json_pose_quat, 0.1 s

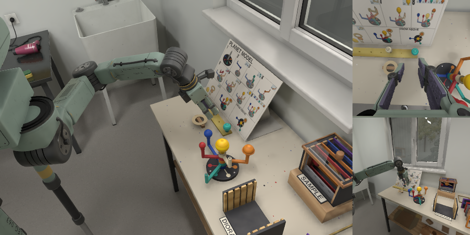R 709 176 136, 41 8 -91, 20 -98 0, 34. Base. Camera 523 -578 801, 7 75 -66, 98 -19 -11
{"arm": {"position": [0.709, 0.176, 0.136], "rotation": [0.020, -0.972, -0.097, -0.215], "gripper": 0.034}, "base": [0.000, 0.000, 0.000]}

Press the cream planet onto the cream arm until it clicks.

{"arm": {"position": [0.732, 0.226, 0.118], "rotation": [0.025, -0.971, -0.118, -0.206]}}
